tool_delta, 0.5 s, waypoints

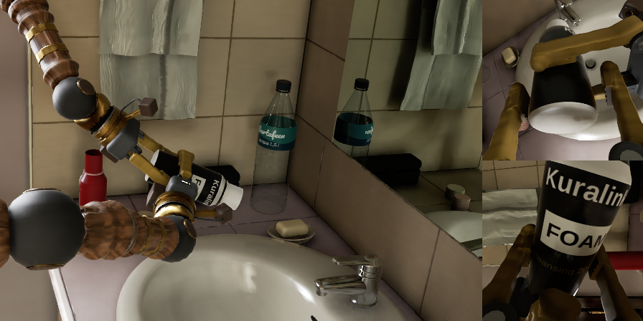R -59 531 1165, -5 -7 100, -34 94 5, 57. L -73 525 1160, 79 60 9, 6 7 -100, 84. Camera 790, 4 39 92, 99 -10 0

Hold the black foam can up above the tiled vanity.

R500499500500500500490 L500500479500500500500
